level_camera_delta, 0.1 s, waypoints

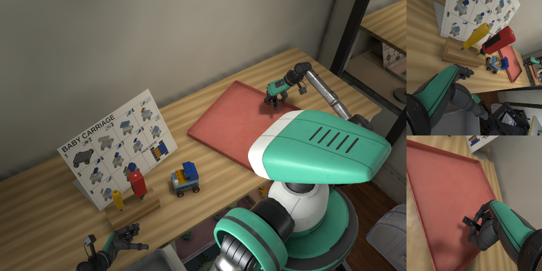R 323 1135 1127, 8 99 7, -100 8 -5, 4, tips 18 33 107, 18 59 108, 6 45 63, -10 42 56, -22 42 51. L -213 1103 478, 91 27 33, 42 -45 -79, 96, tips 15 12 123, 21 -106 124, 4 -106 125, -13 -107 122, -28 -104 102. Base. Camera 1225, 0 77 64, 100 0 0

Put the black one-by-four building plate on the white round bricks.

R427466467515494512496t500507497i501493496m500500500r500502499l501499501 L500500500499499500500t500500500i500500500m500500500 B500500500
